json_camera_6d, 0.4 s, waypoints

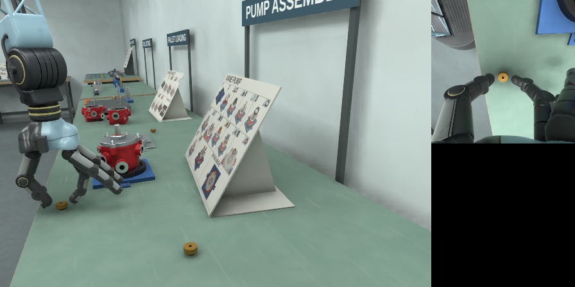R -347 117 712, 3 96 28, 97 -10 24, 34, tips 0 -30 176, 30 124 157, 0 27 178, -30 124 157. Base. Camera 338, -2 -96 -28
{"arm": {"position": [-0.347, 0.117, 0.712], "rotation": [-0.257, -0.266, 0.929, 0.966, -0.096, 0.240], "gripper": 0.034, "thumb": [0.000, -0.030, 0.176], "index": [0.030, 0.124, 0.157], "middle": [0.000, 0.027, 0.178], "ring": [-0.030, 0.124, 0.157]}, "base": [0.000, 0.000, 0.000]}

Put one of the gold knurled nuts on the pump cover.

{"arm": {"position": [-0.347, 0.125, 0.715], "rotation": [-0.257, -0.265, 0.929, 0.966, -0.098, 0.239], "gripper": 0.034, "thumb": [0.000, -0.029, 0.175], "index": [0.030, 0.124, 0.158], "middle": [0.000, 0.028, 0.178], "ring": [-0.030, 0.125, 0.157]}, "base": [0.000, 0.000, 0.000]}
